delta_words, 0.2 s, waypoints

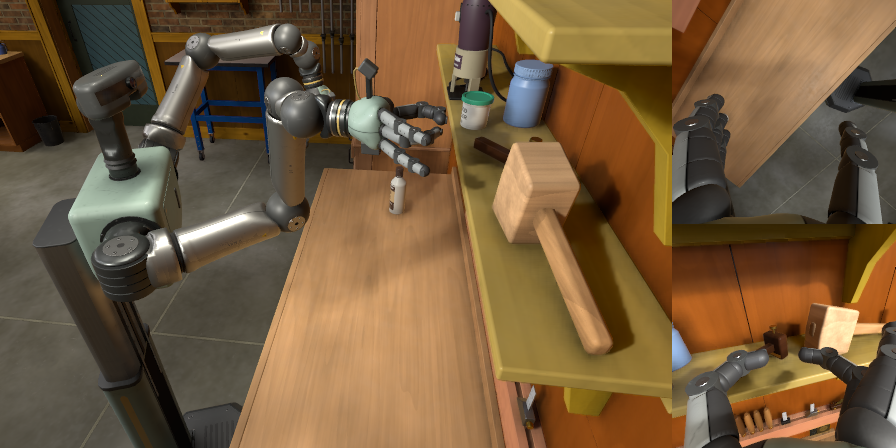R 159 265 619, 94 -4 -34, -34 2 -94, 31, tips 0 -26 129, 23 102 129, 0 23 130, -23 102 129. L -37 547 1228, 22 96 -17, -87 12 -47, 126, tips 0 76 145, 23 -74 147, 0 -74 147, -23 -74 147. Camera 2009, -1 58 81, 100 2 0

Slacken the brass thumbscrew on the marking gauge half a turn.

R right 10 up 6 away 12 tipaway 1 ccw 1 tipleft 5 close 1t500500500i500499501m500500500r500499501 L near 1 tipaway 0
